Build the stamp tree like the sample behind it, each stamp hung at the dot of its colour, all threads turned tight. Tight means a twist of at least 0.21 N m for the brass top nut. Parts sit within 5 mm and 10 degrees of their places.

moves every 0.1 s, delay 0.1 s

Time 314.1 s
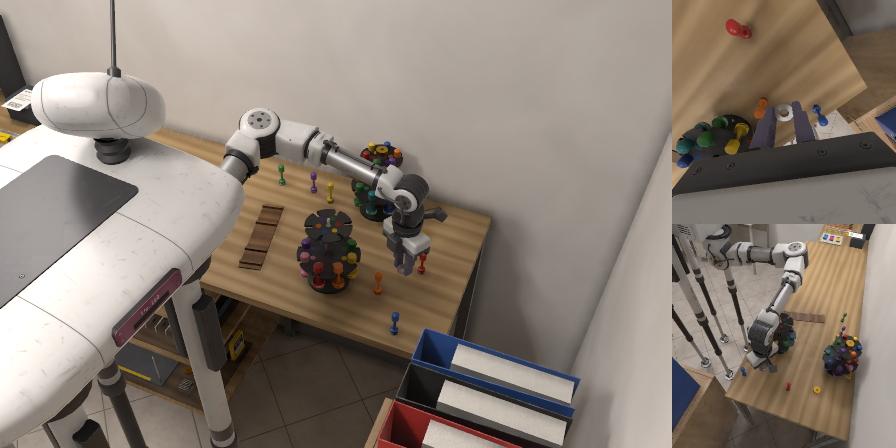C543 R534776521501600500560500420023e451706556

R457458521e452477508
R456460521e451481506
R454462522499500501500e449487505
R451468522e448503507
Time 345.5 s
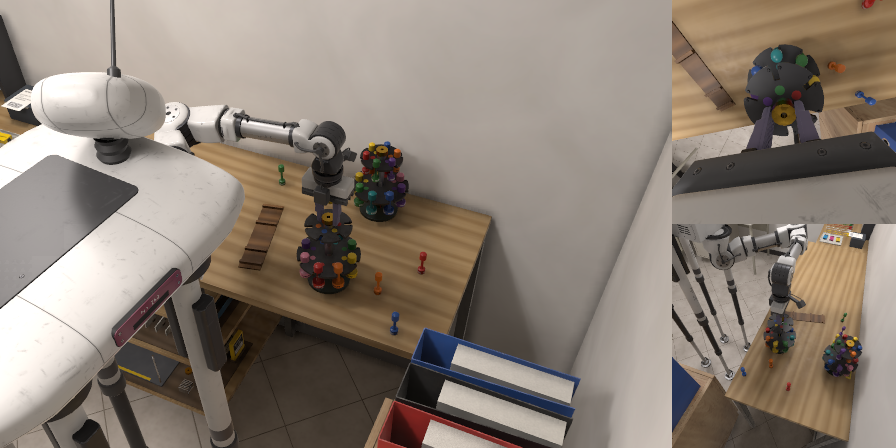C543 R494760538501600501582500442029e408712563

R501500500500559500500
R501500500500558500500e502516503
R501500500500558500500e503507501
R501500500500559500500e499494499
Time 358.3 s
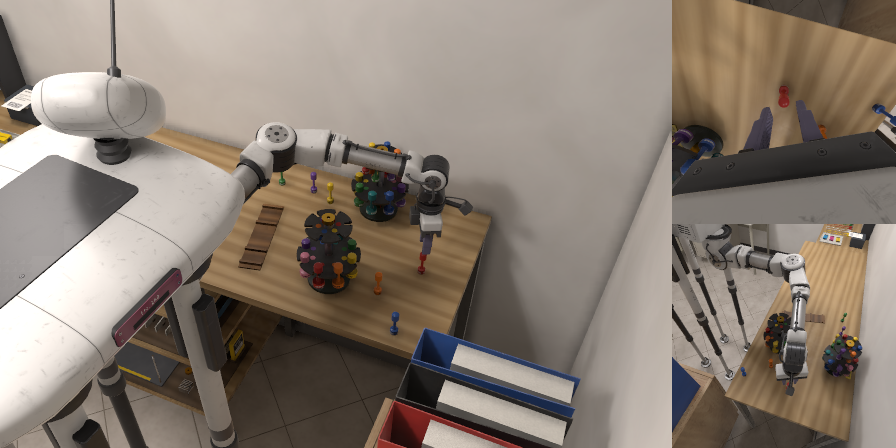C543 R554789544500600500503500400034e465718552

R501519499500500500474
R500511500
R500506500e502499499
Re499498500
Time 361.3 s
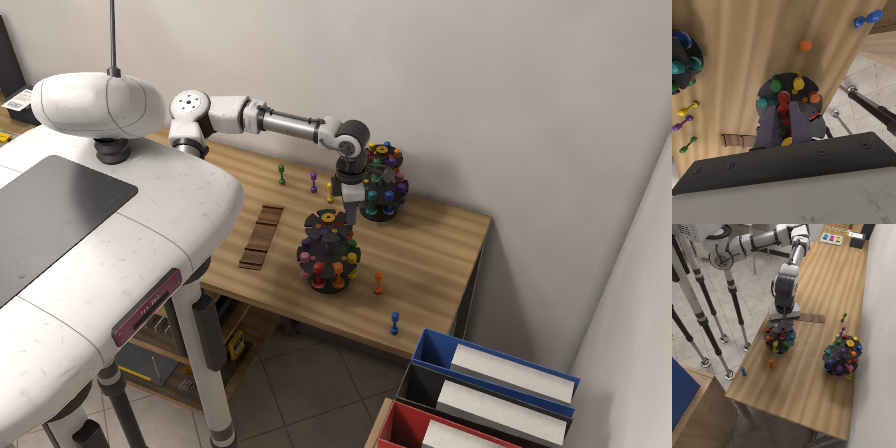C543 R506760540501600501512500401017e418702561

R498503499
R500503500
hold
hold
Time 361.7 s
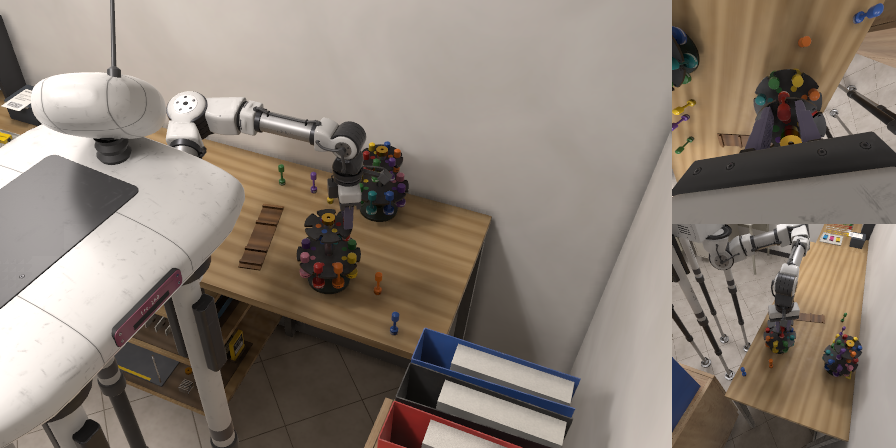C543 R505762540501600500512500401034e417702561

hold
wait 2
R499489500e500491497
R500479500
R506476497500498500500
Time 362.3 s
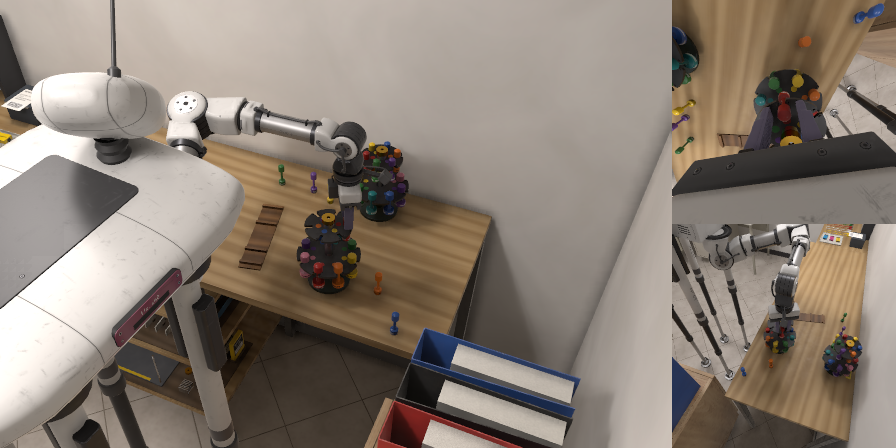C543 R505759540500600500512500401034e417700560

R513482494500495501500
R521494490500491501500
R526509486500489501500
R528527483500486502500e535503498
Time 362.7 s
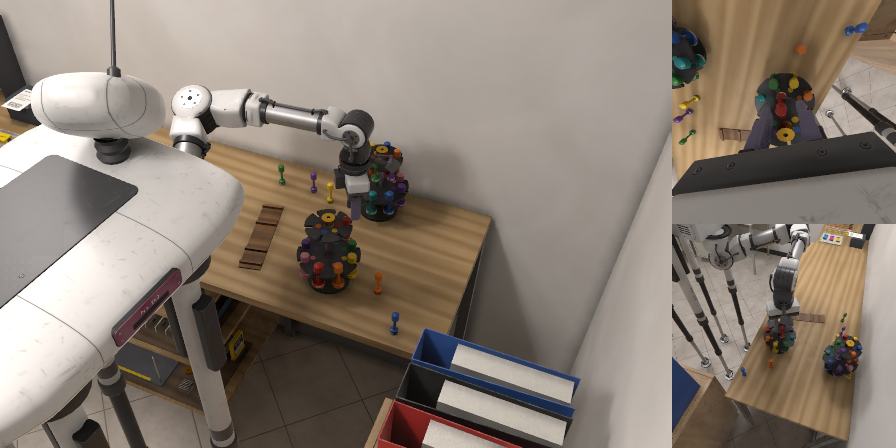C543 R511754537500600500521500402034e426697559

R527542483500483502500e537509498
R524552483500481501500e532516500
R519555484500480500500e527521501
R513550487501482498500e519520501
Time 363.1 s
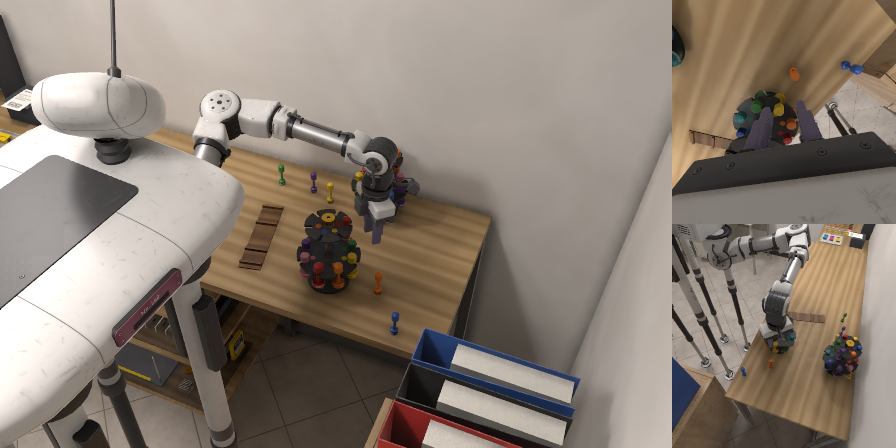C543 R522771530497600499544500410034e440703559

R509542490501485496500e512516501
R504524494501490497500e505509501
R501509497
hold
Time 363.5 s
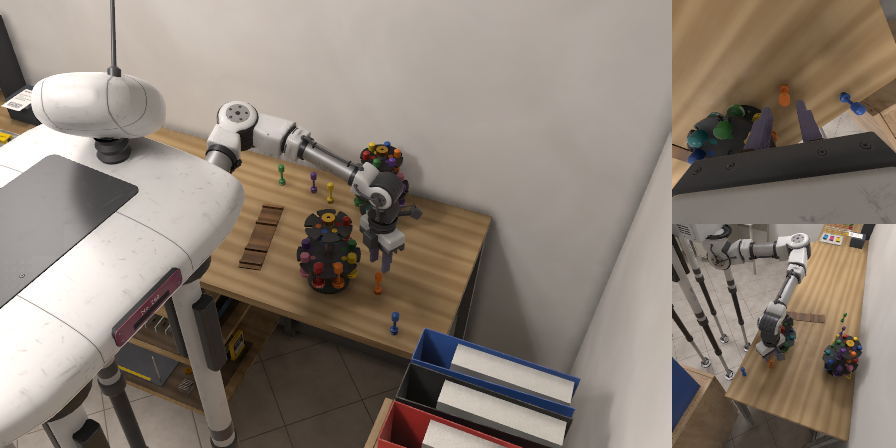C543 R525786526500600500560500420034e444708559

hold
R500510501
R500521501500501500500
R500524500
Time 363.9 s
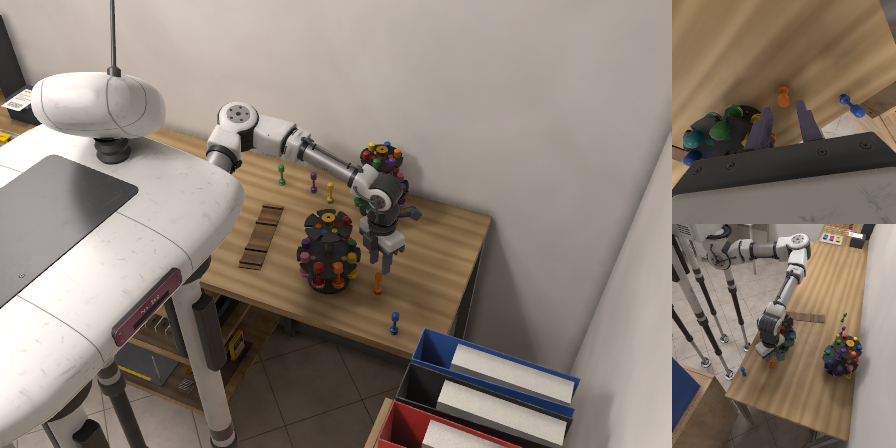C543 R525789526500600500560500420034e444710560

R500519500500500500474
R500511500
R500505500
R500502500e499497500
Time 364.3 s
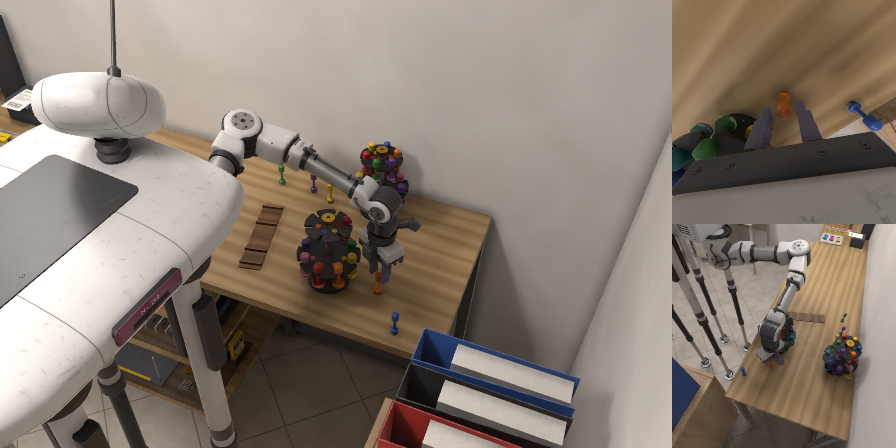C543 R525795526500600500560500420018e445713560

hold
hold
hold
hold
R500485497498504503500
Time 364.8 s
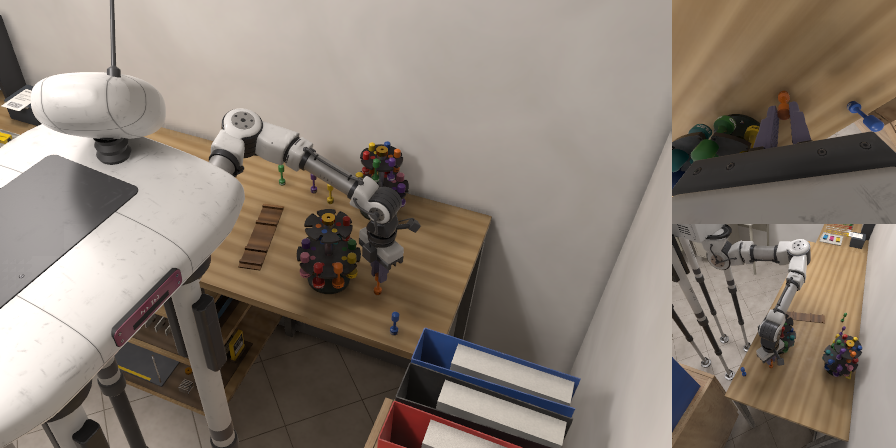C543 R525795526501600500560500420017e445713560

R498469494496509507500
R489456488495514509500e501482496
R478452483494517510500e497478496
R466452481497515506500e481475499
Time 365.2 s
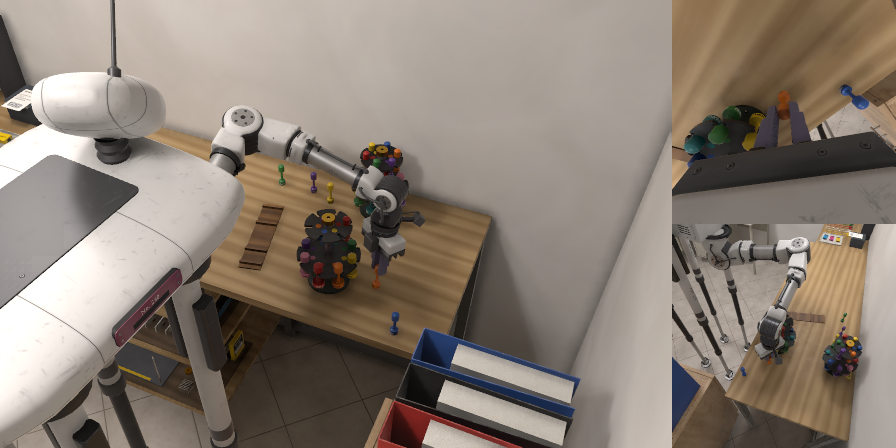C543 R522782523491599495548500412017e445706559

R459455483499511501500e468473500
R453460486501508497500e455482504
R449464491501507496500e449498507
R446474501501508498500e444506507
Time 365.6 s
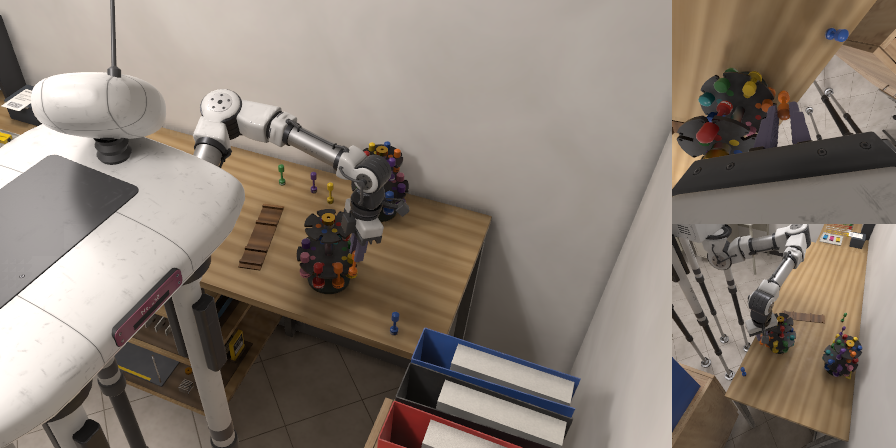C543 R505764516490599496533500406017e428699560

R444483512500509499500e440507502
R447491526500509499500e433508498
R453497537500508498500e430507492
R468503543501508495500e439512490
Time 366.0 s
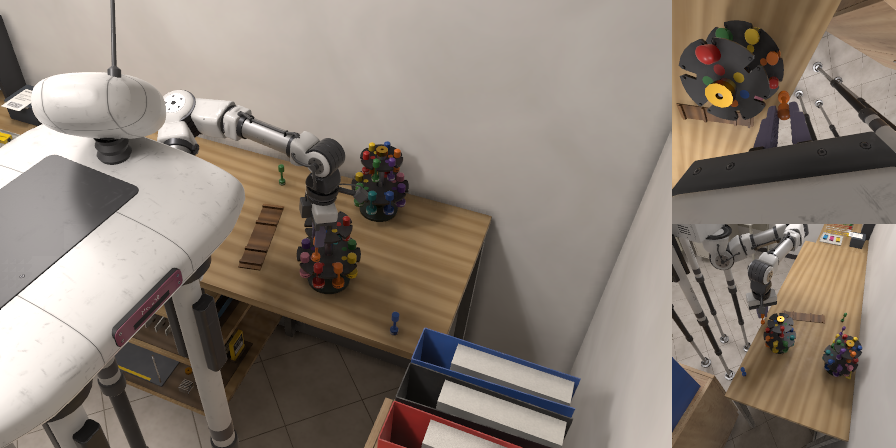C543 R483757523493600498521500402017e401702559

R482506541502508493500e453519492
R493505526502505495500e475515496
R498502510501502498500e490505498
hold
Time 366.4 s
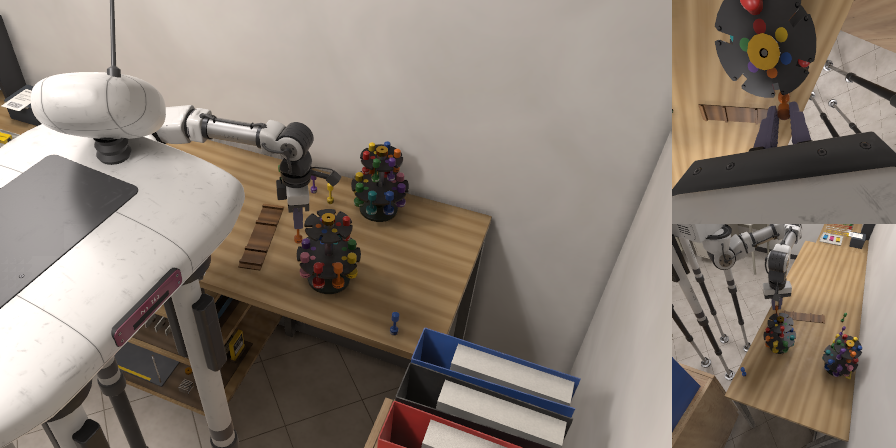C543 R476759536500600500512500401017e389708557

hold
R508501501
R516502502
R518502502
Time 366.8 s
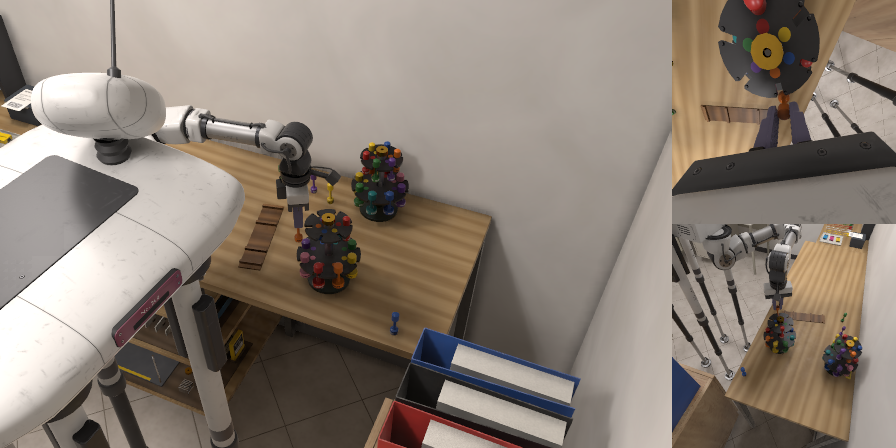C543 R478759536500600500512500401017e392707558

R515502502
R510502501500500499500
R506503500500500499517
R502503500
